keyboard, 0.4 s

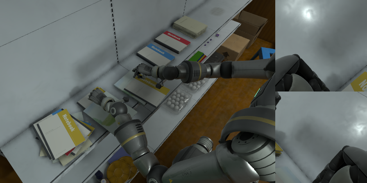R -19 729 692, -58 79 22, -74 -62 27, 0, tips 17 37 67, 15 38 104, 5 36 62, -8 34 55, -19 33 50. L -212 731 554, -46 78 41, 59 62 -51, 0, tips 18 -37 68, 15 -39 104, 5 -36 62, -8 -34 55, -19 -33 50. Camera 807, 0 78 63, 100 0 0

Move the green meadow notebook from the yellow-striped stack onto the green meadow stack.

R> d6 r6 s4 L> d5 r6 s5 j1
